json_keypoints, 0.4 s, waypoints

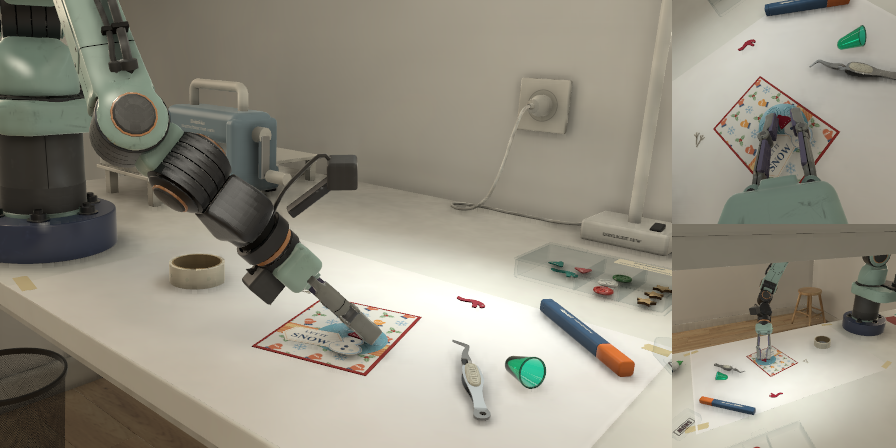R 462 62 20, 28 66 -69, 92 -39 0, 18. Camera 805 -359 250, -64 73 -25, 74 67 4
{"arm": {"points": [428.7, -17.6, 103.6, 445.2, 69.5, 20.5, 479.8, 54.7, 20.4]}}

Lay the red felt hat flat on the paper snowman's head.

{"arm": {"points": [428.8, -17.4, 105.2, 438.2, 72.4, 21.9, 486.6, 51.7, 21.7]}}
